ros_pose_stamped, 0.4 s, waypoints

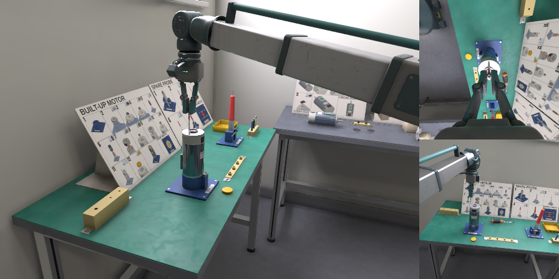R 806 -279 278, 1 0 -100, 100 0 1, 8. Base. Camera 452 498 500, 33 -88 -35, -93 -35 2
pose: {position: {x: 0.8057, y: -0.2795, z: 0.2779}, orientation: {x: 0.707, y: 0.707, z: 0.001, w: 0.004}}
gripper: {position: 0.0079}
base: {forward: 0.0000, left: 0.0000, turn_left: 0.000}

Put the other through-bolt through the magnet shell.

pose: {position: {x: 0.8057, y: -0.2793, z: 0.2209}, orientation: {x: 0.707, y: 0.707, z: 0.002, w: 0.005}}
gripper: {position: 0.0000}
